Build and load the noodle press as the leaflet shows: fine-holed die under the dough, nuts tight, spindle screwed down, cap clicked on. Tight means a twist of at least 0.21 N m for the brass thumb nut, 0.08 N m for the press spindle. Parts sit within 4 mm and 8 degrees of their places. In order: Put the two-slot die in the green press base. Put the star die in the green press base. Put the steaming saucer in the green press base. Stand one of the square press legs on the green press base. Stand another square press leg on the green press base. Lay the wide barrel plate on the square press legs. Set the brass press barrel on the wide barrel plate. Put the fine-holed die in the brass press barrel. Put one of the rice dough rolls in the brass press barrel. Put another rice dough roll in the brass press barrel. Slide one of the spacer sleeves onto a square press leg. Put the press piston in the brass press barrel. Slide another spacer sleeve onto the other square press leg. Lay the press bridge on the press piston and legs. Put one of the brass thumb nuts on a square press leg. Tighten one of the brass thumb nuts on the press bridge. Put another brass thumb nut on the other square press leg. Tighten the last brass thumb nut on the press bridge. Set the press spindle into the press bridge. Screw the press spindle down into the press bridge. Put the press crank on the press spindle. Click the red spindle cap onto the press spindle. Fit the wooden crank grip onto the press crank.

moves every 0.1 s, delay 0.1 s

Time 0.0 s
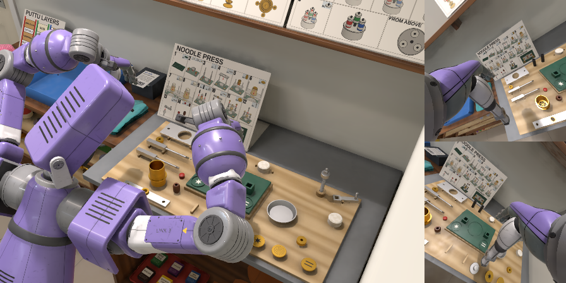C541 R510705475500600500545500589096t515488623i521606624m504606625r487607622e509676381 L436687522500600500455500411096t515512623i521394624m504394625r487393622e359669522

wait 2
Li501500500r500511501
Li502500500m501500500r500542494
Li502500500m502500500r502563467
Lr503551448
Lr503523456
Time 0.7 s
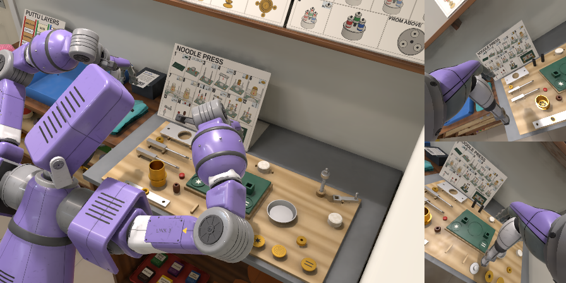C541 R510705475500600500545500589096t515488623i521606624m504606625r487607622e509676381 L436687522500600500455500411096t515512623i523395624m505394625r488438613e359669522

Lr501503477
Lr500500492
Lr500499496
Rm500498500
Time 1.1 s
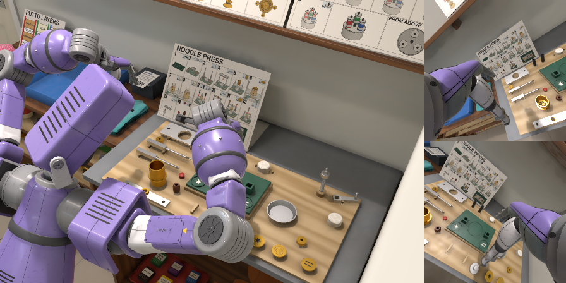C541 R510705475500600500545500589096t515488623i521606624m504606625r487607622e509676381 L436687522500600500455500411096t515512623i523394624m506394625r490460568e359669522

Ri498500500m500481499r500489501
Ri496500500m500456485r500458494
Ri495500500m502445462r502437467
Rm502459456r503450448
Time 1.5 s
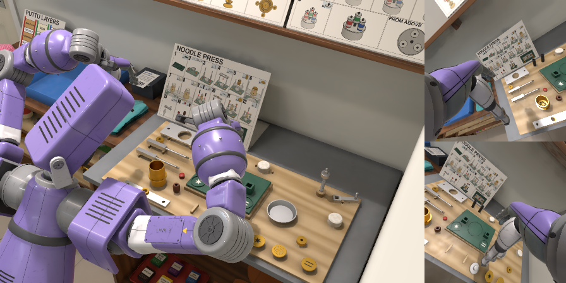C541 R510705475500600500545500589091t515488623i519605624m504584623r487590622e509676381 L436687522500600500455500411096t515512623i523394624m506394625r490459566e359669522

Ri498500500m502483469r502478458
Rr501496479
Rm500499494r500499493
Rm500500496r500500495
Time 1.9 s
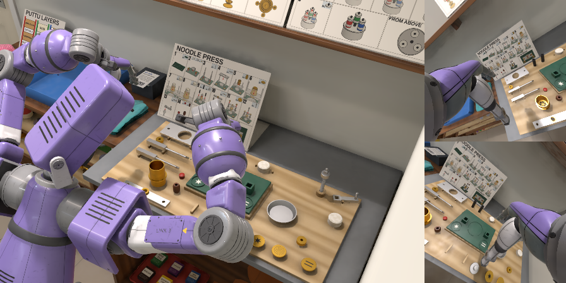C541 R510705475500600500545500589072t515488623i516605624m506544579r490540572e509676381 L436687522500600500455500411096t515512623i523394624m506394625r490459566e359669522

B501498499
Rr500501498 B503493498
B507486496
B510479493
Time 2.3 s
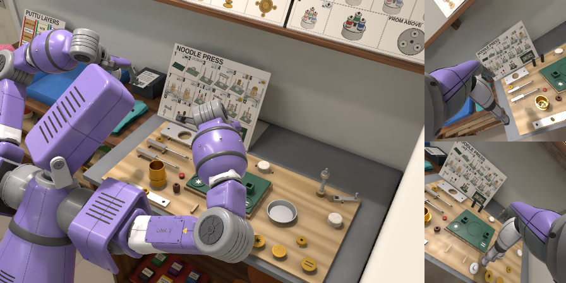C541 R511705475500600500546500589072t515488623i515605624m506544575r490540567e510676381 L437687522500600500454500411096t515512623i523394624m506394625r490459566e360669522

B513473491
B514468489
B516465489
B516465489
